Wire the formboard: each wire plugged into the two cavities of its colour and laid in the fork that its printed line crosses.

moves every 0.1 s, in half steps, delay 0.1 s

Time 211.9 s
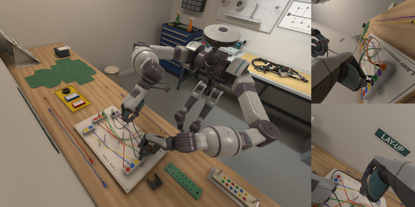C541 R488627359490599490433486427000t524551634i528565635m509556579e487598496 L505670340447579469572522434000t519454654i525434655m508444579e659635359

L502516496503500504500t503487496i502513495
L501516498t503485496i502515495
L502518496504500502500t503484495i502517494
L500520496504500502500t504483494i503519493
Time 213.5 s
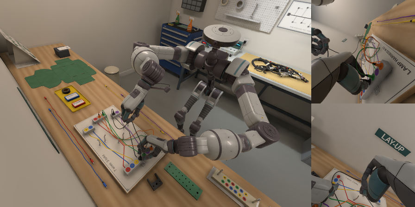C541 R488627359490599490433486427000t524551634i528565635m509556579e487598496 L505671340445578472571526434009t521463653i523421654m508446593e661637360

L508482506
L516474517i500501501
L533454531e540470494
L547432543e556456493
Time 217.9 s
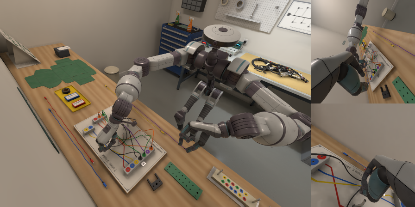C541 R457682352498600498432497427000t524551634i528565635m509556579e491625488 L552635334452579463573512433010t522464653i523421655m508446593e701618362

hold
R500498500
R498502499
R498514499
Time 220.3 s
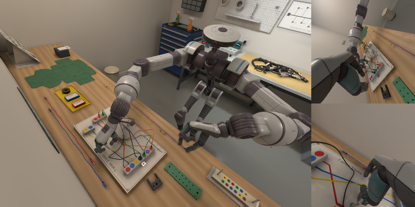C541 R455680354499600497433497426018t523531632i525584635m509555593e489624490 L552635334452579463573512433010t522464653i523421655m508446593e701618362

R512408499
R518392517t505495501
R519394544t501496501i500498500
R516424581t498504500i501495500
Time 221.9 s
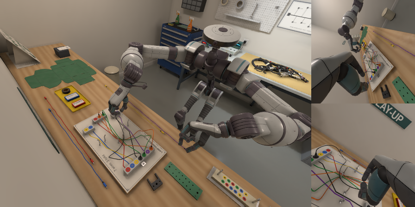C541 R466651392498600497432496427000t524542633i528566636m509555593e475611528 L552635334452579463573512433010t522464653i523421655m508446593e701618362

Rt500505500
Rt500505500
Rt500505500
R499500497t500501500i500504500
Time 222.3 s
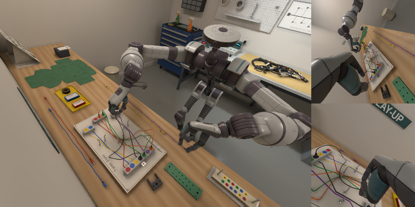C541 R466651392498600497432497427000t524548634i528566636m509555593e475611528 L552635334452579463573512433010t522464653i523421655m508446593e701618362

R498500483500504500500t500496500i499507500
R497500462500508500500t500491500i499510499
R495500425500514500500t500489500i499511500
R491500393502520501500
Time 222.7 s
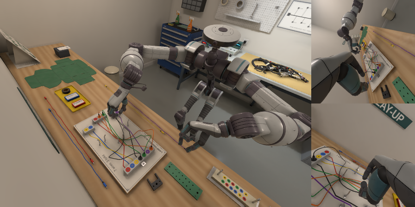C541 R465651385498600497428497431004t524541634i527576635m509555593e477610520 L552635335452579462573512433010t522464653i523421655m508446593e701618362

R489500367501524503500i499504500
R488502360499526502500
R489514363499526502500
R489530372498526504500
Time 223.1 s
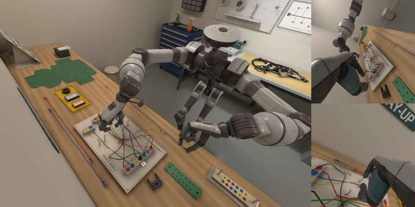C541 R462652357499600499417499444010t524537634i526580635m509555593e490609489 L552635334452579463573512433010t522464653i523421655m508446593e701618362

R492568396498522504500
R495600425498516504500
R494614460
R495602484
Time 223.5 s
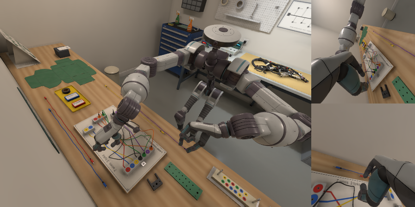C541 R461669341498600500411498454010t524537634i526580635m509555593e505617469 L552636334452579463573512433010t522464653i523421655m508446593e701618362

R496574500
R499546502
R502522501
hold
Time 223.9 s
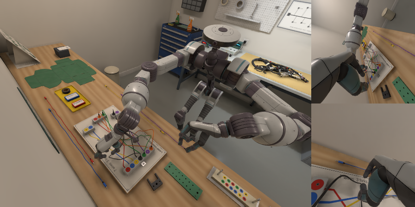C541 R461681341497600499411497454010t524537634i526580635m509555593e505622469 L552635334452579463573512433010t522464653i523421655m508446593e701618362

hold
hold
hold
R498506499
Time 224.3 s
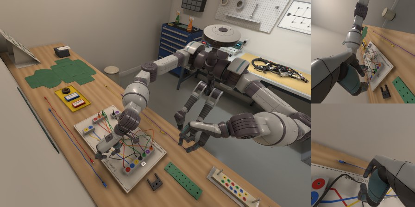C541 R461681341497600499411497454010t524537634i526580635m509555593e505622469 L552635334452579463573512433010t522464653i523421655m508446593e701618362

R499516497
R502526496
R502526496
R501524498
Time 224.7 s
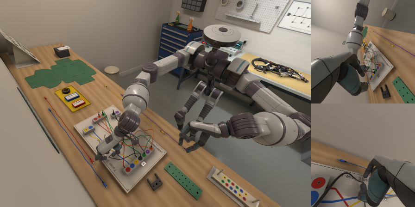C541 R461685340497600499411497454010t524537634i526580635m509555593e506624468 L552635334452579463573512433010t522464653i523421655m508446593e701618362

R501522498
R501518498
R500512500
R500510500
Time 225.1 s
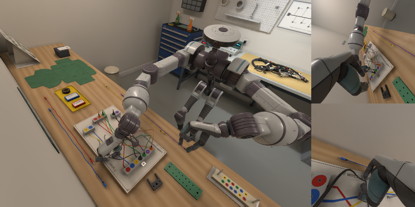C541 R461687340497600498411497454010t524537633i526580635m509555593e506626467 L553635335452579463573512433010t522464653i523421655m508446593e701618362

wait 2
R500508500
Rt500504501i500498501
Rt500506501i500496501
R500506500
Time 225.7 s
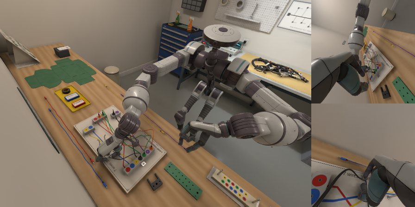C541 R461687340497600498411497454006t524540633i526578635m509555593e506626468 L552635334452579463573512433010t522464653i523421655m508446593e701618362

Rt500503500i500495500
R498508499t500502500i500495500
Ri500495500
Rt500502500i500496500
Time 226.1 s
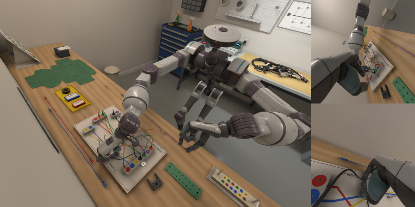C541 R461687340497600498411497454000t524543633i527573635m509555593e506626468 L552635334452579463573512433010t522464653i523421655m508446593e701618362

Rt500503500i500496500
R500506500t500503500i500496501
Rt500503500i500496501
Rt500504501i500496501
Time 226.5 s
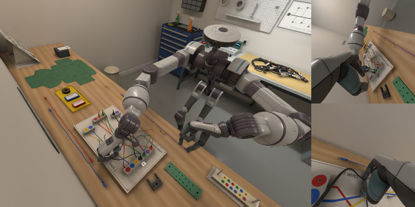C541 R461687340497600498411497454000t524546633i527568635m509555593e506626468 L552635334452579463573512433010t522464653i523421655m508446593e701618362

Rt500504500i500496500
Rt500504500i501496500
Rt500500499i500499500
Rt501508496i501493496m500500498
Rt502516491i503485491m500499496
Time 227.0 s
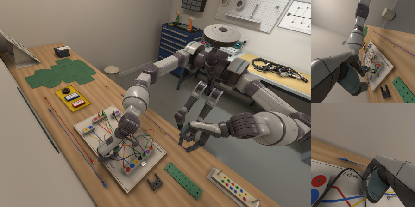C541 R461687340497600498411497454000t524548633i528566635m509555593e506626468 L552635334452579463573512433010t522464653i523421655m508446593e701618362

Rt504522487i505480487
Ri504481488m500500496
R500506500m500500496
Rm500500496
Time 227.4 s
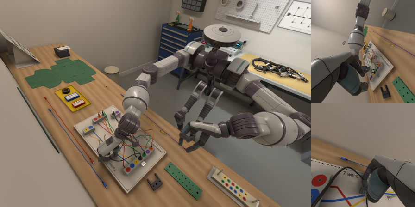C541 R461687340497600498411497454000t525551632i528564634m509554587e506626468 L552635334452579463573512433010t522464653i523421655m508446593e701618362

Rm500500496
Rm500500496
Rm500500496
Rm500500496
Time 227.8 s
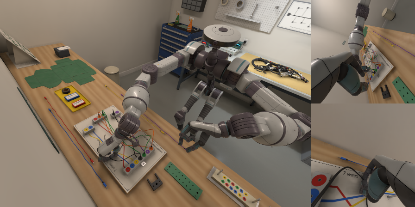C541 R461687340497600498411496454000t525551632i528564634m509554582e506626468 L552635334452579463573512433010t522464653i523421655m508446593e701618362

Rm500501497
R501494498
R505482498m500501499
R511460497
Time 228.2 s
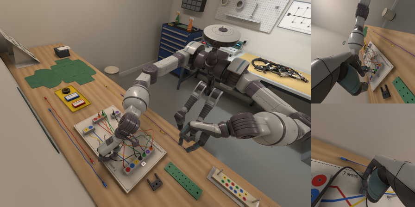C541 R461686340497600498411497454000t525551632i528564634m509555579e506625468 L552635334452579463573512433010t522464653i523421655m508446593e701618362

R516436500
R521420500
R522414498
R529418497500496500500
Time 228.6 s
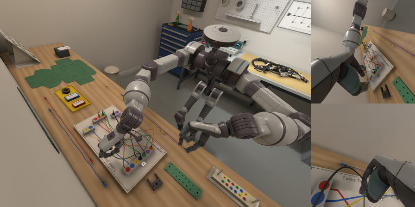C541 R465671340497600498411496454000t525551632i528564634m509556579e505617468 L552635334452579463573512433010t522464653i523421655m508446593e701618362

R538422497500492500500
R550428500500488500500
R562434499501482498500
R572440500503478499500
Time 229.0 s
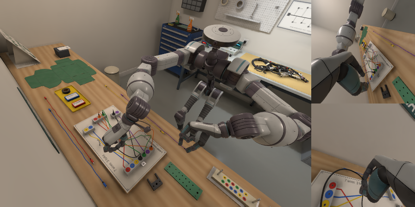C541 R475656339497600498416496447000t525551632i528564634m509556579e503609471 L552635334452579463573513433010t522464653i523421655m508446593e701618362

R577444500502476501500
R579446501500476500500
R580450504501476498500
R579458508501478498500
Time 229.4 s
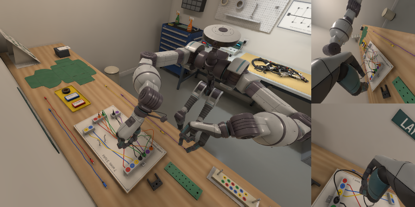C541 R491645339496600498426496433000t525551632i528564634m509556579e501604474 L552635334452579463573513433010t522464653i523421655m508446593e701618362

R577470516501484498500
R572480527501490498500
R567492536
R565502539
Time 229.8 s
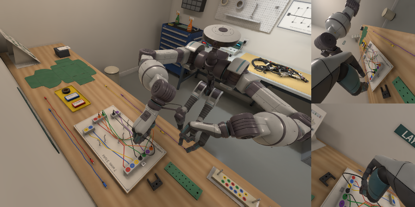C541 R506640344496600497432496427000t525551632i528564634m509556579e499601478 L552635334452579463573513433010t522464653i523421655m508446593e701618362

R562506542e484506521
R547514543501500498500
R518528546
R487542545
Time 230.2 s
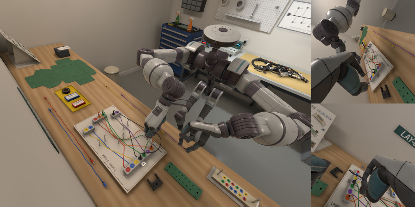C541 R516643353496600497432496427000t525551632i528564634m509556579e494603483 L552635334452579463573513433010t522464653i523421655m508446593e701618362

R467548541
R460548537
R460548537
R464542533
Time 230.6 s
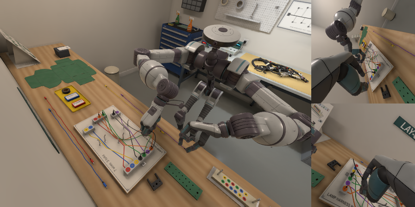C541 R509652362497600498432496427000t525551632i528564634m509556579e488608492 L552635334452579463573512433010t522464653i523421655m508446593e701618362

R471532525
R483520516
hold
hold
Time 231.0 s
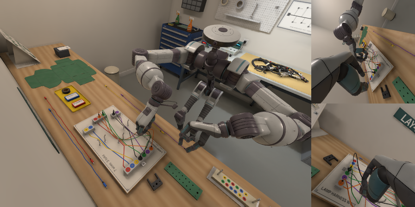C541 R505657366497600498432496427000t525551632i528564634m509556579e486611496 L552635334452579463573512433010t522464653i523421655m508446593e701618362

R500500500
hold
hold
R507506513
R517512527
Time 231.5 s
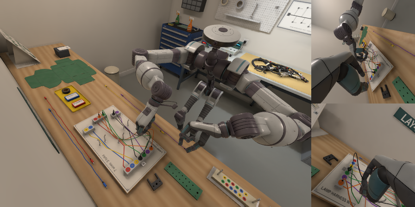C541 R505657366497600498432497427000t525551632i528564634m509556579e485611497 L552635334452579463573512433010t522464653i523421655m508446593e701618362

R528522545
R534530552
R532540551
R527546544
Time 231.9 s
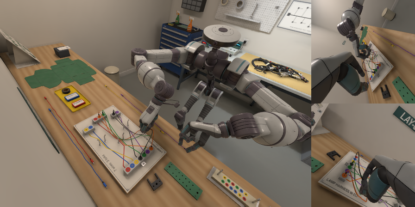C541 R510662375497600497432496427000t525551632i528564634m509556579e482614503 L552635334452579463573513433010t522464653i523421655m508446593e701618362

R521554534
R514556525
R510560519
R506558514
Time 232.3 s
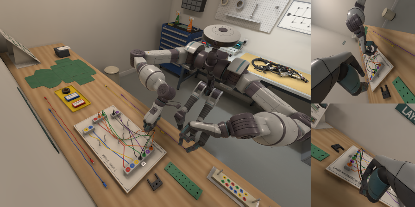C541 R514673382497600498432496427000t525551632i528564634m509556579e481619507 L552635334452579463573513433010t522464653i523421655m508446593e701618362

R505548512
R502536508
R502518505
hold
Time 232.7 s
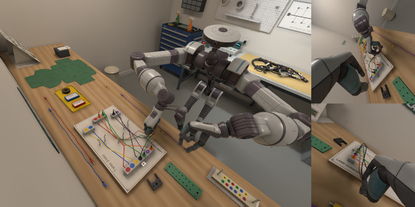C541 R515682384497600498432497427000t525551632i528564634m509556579e481623508 L552635334452579463573512433010t522464653i523421655m508446593e701618362

R500500500
hold
hold
R498486495
R497468489
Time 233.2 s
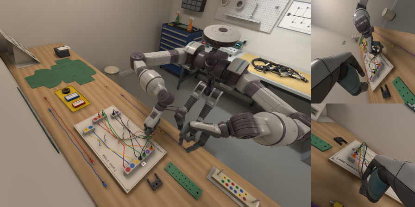C541 R515682384497600498432497427000t525551632i528564634m509556579e481623508 L552635334452579463573512433010t522464653i523421655m508446593e701618362

R494444481
R493430476
R487424468
R483426464
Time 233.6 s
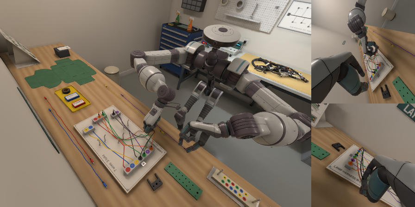C541 R513669379497600498432497427000t525551632i528564634m509556579e482617504 L552635334452579463573512433010t522464653i523421655m508446593e701618362

R475434453
R465442443
R461452434
R455458431
